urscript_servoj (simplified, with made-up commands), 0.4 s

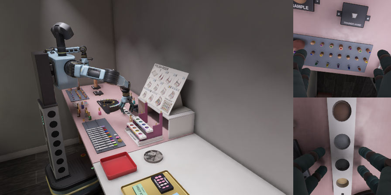R joints 81 59 -109 104 -102 65 53, 436 -272 784, 0 0 -100, -100 9 0, 54, tips 18 -35 131, 19 35 131, -19 35 131, -19 -35 131. L joints 44 101 -36 118 -79 94 -68, 356 421 1016, 0 0 -100, 0 -100 0, 112, tips 19 66 131, 19 -66 131, -19 -66 131, -19 66 131. Torso joints 682. Base. Camera -332 -1659 1458, 54 77 -33, 82 -58 -1
right: servoj([1.4142, 1.0328, -1.9014, 1.8142, -1.7770, 1.1415, 0.9309])
right: rq_move(132)
right: set_thumb([0.018, -0.035, 0.131])
right: set_index([0.019, 0.035, 0.131])
right: set_middle([-0.019, 0.035, 0.131])
right: set_ring([-0.019, -0.035, 0.131])
left: servoj([0.7765, 1.7549, -0.6320, 2.0678, -1.3818, 1.6412, -1.1875])
left: rq_move(0)
left: set_thumb([0.019, 0.066, 0.131])
left: set_index([0.019, -0.066, 0.131])
left: set_middle([-0.019, -0.066, 0.131])
left: set_ring([-0.019, 0.066, 0.131])
set_torso([0.682])
set_base([0.000, 0.000, 0.0000])

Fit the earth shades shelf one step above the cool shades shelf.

right: servoj([1.3911, 1.0175, -1.9064, 1.7901, -1.7889, 1.1178, 0.9295])
right: set_thumb([0.018, -0.036, 0.131])
right: set_ring([-0.019, -0.036, 0.131])
left: servoj([0.7760, 1.7521, -0.6307, 2.0664, -1.3831, 1.6433, -1.1868])
